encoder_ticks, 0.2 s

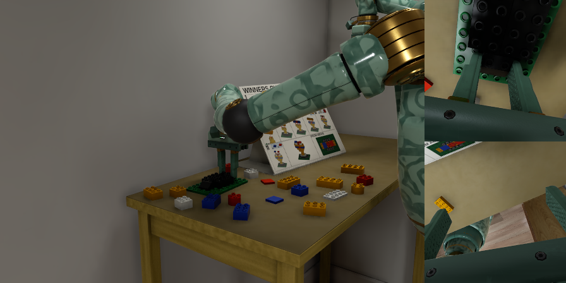R joints 123 49 -91 75 -134 141 153, 542 -362 1135, 0 0 -100, 0 -100 0, 110. L joints 69 28 -57 73 99 -120 2, 583 219 829, 0 1 -100, 96 27 0, 30. Torso joints 276. Base. Camera -269 876 1134, 80 -57 -19, -58 -81 -2
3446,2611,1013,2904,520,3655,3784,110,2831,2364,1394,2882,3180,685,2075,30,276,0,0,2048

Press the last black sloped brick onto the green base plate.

3447,2608,1012,2900,519,3656,3783,110,2823,2360,1393,2871,3170,694,2064,0,276,0,0,2048
